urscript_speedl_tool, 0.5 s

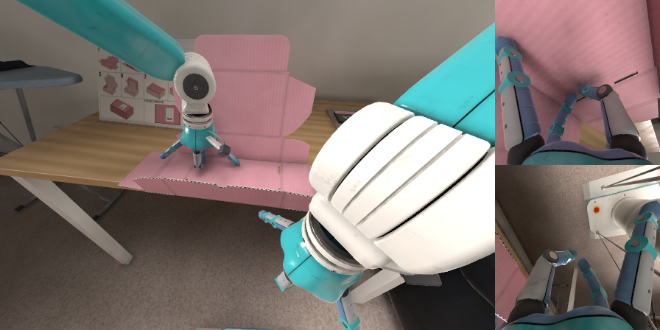R 76 279 88, -3 99 10, -86 2 -51, 7, tips 0 -10 123, 95 0 109, 0 10 123, -97 0 108. L -123 280 345, -14 98 11, 1 11 -99, 7, tips 0 10 122, 95 0 110, 0 -11 123, -96 0 108. Base. Head 2 40. Camera 1036, 0 64 77, 100 0 0

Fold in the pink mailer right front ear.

speedl(in_tool([0.102, -0.163, 0.005, 0.12, 0.15, -0.21]), a=5) # right
rq_move(240) # right
set_thumb([0.000, 0.000, 0.000]) # right
set_index([0.000, 0.000, 0.000]) # right
set_middle([0.000, 0.000, 0.000]) # right
set_ring([0.000, 0.000, 0.000]) # right
speedl(in_tool([0.000, 0.000, 0.000, 0.00, 0.00, 0.00]), a=5) # left
rq_move(205) # left
set_thumb([0.000, -0.004, 0.000]) # left
set_index([0.000, 0.000, 0.000]) # left
set_middle([0.000, 0.000, 0.000]) # left
set_ring([0.000, 0.000, 0.000]) # left
set_base([0.000, 0.000, 0.000])
set_head([0.00, 0.00])
